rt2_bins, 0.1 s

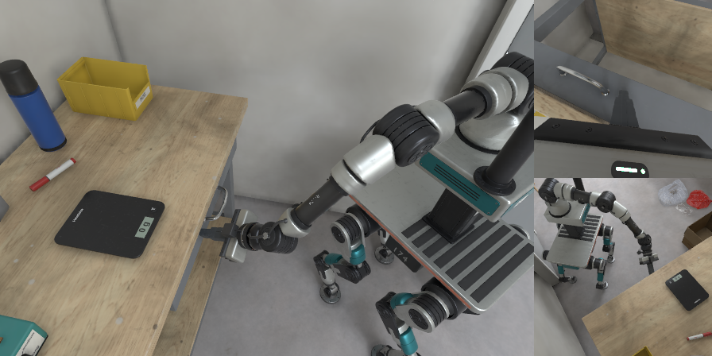R 310 709 50, 74 37 -56, -60 74 -31, 0. Camera -231 899 887, 55 -40 -73, -56 -83 3

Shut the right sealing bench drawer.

0 131 131 128 128 128 128 255
